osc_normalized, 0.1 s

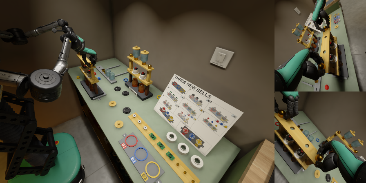R 520 -6 1049, 0 0 -100, 95 32 0, 19, tips 14 29 124, 24 64 125, 6 63 125, -10 40 61, -21 40 55. L 517 225 1051, 1 1 -100, -52 86 1, 19, tips 15 -30 125, 25 -63 126, 7 -63 125, -10 -40 61, -21 -40 56. Base. Camera 305 -808 1443, 48 61 -62, 80 -59 4

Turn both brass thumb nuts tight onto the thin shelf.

[-0.002, -0.001, 0.003, 0.001, -0.005, -0.191, 0.91, -0.002, -0.028, 0.009, 0.001, 0.016, 0.005, 0.001, 0.016, 0.003, 0.000, 0.000, 0.000, 0.000, 0.000, 0.000, -0.002, 0.000, -0.002, 0.003, 0.001, -0.183, 0.92, -0.004, 0.025, 0.006, 0.000, -0.021, 0.005, 0.000, -0.009, 0.002, 0.000, 0.000, 0.000, 0.000, 0.000, 0.000, 0.000, 0.000, 0.000]
